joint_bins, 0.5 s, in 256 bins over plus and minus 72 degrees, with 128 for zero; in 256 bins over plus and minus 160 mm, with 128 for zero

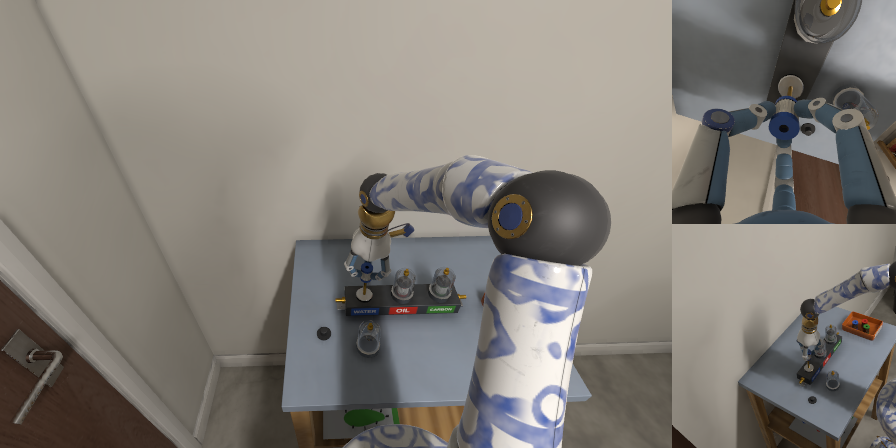R joints 23 31 39 101 -26 50 -141, 546 56 147, 11 2 -99, -97 21 -11, 23, tips 0 -18 146, 18 10 146, -17 10 146. Torso joints 577. Base. Camera 25 148 749, 76 -2 -66, -3 -100 0

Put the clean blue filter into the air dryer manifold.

127 132 127 126 128 129 128 15 128 128 128 128 128 128 128 128 128 128 128 128 128
